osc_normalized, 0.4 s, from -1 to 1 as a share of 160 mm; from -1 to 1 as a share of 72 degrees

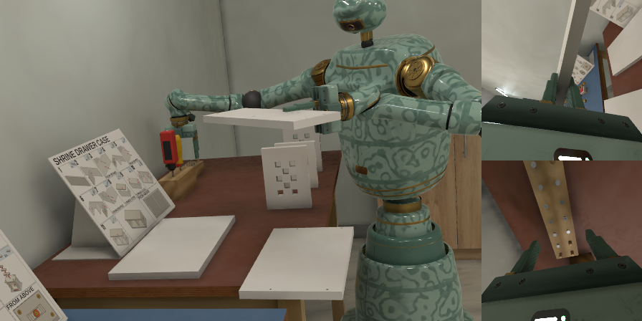R 550 -559 889, -1 -1 -100, -78 62 0, 86. L 581 312 1112, 100 -9 1, 1 1 -100, 17. Base. Camera 1242 1465 1297, -41 -89 -21, -89 43 -11

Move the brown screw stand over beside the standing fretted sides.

[-0.011, -0.009, -0.020, 0.000, 0.000, 0.000, -0.56, 0.000, 0.000, 0.000, 0.000, 0.000, 0.000, 1.00, 0.000, 0.000, 0.000]
